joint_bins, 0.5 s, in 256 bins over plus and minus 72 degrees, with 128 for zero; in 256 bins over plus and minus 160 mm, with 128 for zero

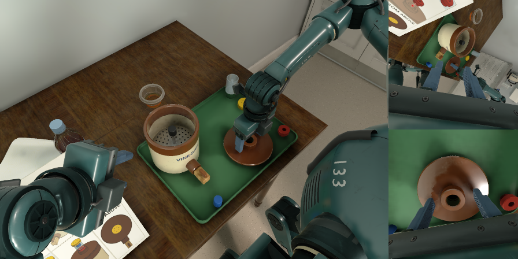R joints 96 29 -111 119 -94 72 -91, 350 -80 42, -1 0 -100, 1 -100 0, 75. L joints 124 91 -94 125 122 -76 -110, 359 272 303, 34 -55 -76, 38 -66 65, 40. Torso joints 299. Base. Camera 123 305 707, 44 -36 -82, -65 -76 -2

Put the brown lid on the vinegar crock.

128 128 128 128 128 128 128 82 128 128 128 128 128 128 128 94 128 128 128 128
